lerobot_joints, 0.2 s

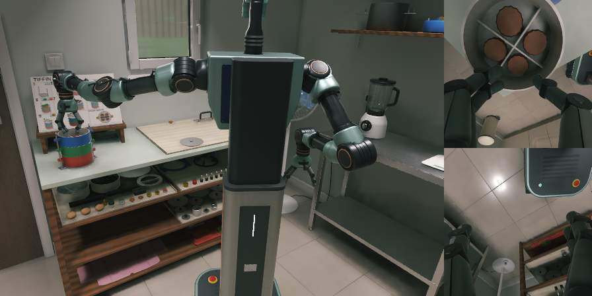R joints -50 17 139 11 -87 -77, 162 -267 794, 0 0 -100, 0 100 0, 126, tips 0 -75 146, 12 74 147, -12 74 147. L joints 35 67 39 47 -97 35, 361 782 985, -4 1 -100, -14 -99 -1, 39, tips 0 28 145, 12 -28 146, -12 -27 146. Torso joints 742. Base. Camera -1036 200 1465, 92 -8 -38, -8 -100 3
{"right_j1.pos": -50.2, "right_j2.pos": 17.3, "right_j3.pos": 138.7, "right_j4.pos": 11.1, "right_j5.pos": -87.4, "right_j6.pos": -77.1, "right_grip.pos": 100, "right_thumb_x.pos": 0.0, "right_thumb_y.pos": -74.9, "right_thumb_z.pos": 145.6, "right_index_x.pos": 11.5, "right_index_y.pos": 73.7, "right_index_z.pos": 146.7, "right_middle_x.pos": -11.5, "right_middle_y.pos": 73.7, "right_middle_z.pos": 146.7, "left_j1.pos": 35.1, "left_j2.pos": 67.0, "left_j3.pos": 38.6, "left_j4.pos": 47.2, "left_j5.pos": -97.0, "left_j6.pos": 35.1, "left_grip.pos": 31, "left_thumb_x.pos": 0.0, "left_thumb_y.pos": 28.2, "left_thumb_z.pos": 145.5, "left_index_x.pos": 11.5, "left_index_y.pos": -28.2, "left_index_z.pos": 146.4, "left_middle_x.pos": -11.5, "left_middle_y.pos": -27.3, "left_middle_z.pos": 146.4, "t1.pos": 742.1, "forward.pos": 0.0, "left.pos": 0.0, "turn_left.pos": 0.0}

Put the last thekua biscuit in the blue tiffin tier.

{"right_j1.pos": -50.1, "right_j2.pos": 17.2, "right_j3.pos": 138.7, "right_j4.pos": 11.0, "right_j5.pos": -87.5, "right_j6.pos": -77.2, "right_grip.pos": 100, "right_thumb_x.pos": 0.0, "right_thumb_y.pos": -74.9, "right_thumb_z.pos": 145.6, "right_index_x.pos": 11.5, "right_index_y.pos": 73.6, "right_index_z.pos": 146.8, "right_middle_x.pos": -11.5, "right_middle_y.pos": 73.6, "right_middle_z.pos": 146.8, "left_j1.pos": 36.9, "left_j2.pos": 68.0, "left_j3.pos": 39.9, "left_j4.pos": 46.7, "left_j5.pos": -99.9, "left_j6.pos": 35.3, "left_grip.pos": 32, "left_thumb_x.pos": 0.0, "left_thumb_y.pos": 28.4, "left_thumb_z.pos": 145.5, "left_index_x.pos": 11.5, "left_index_y.pos": -27.6, "left_index_z.pos": 146.5, "left_middle_x.pos": -11.5, "left_middle_y.pos": -27.9, "left_middle_z.pos": 146.4, "t1.pos": 742.0, "forward.pos": -0.1, "left.pos": -0.1, "turn_left.pos": 0.0}
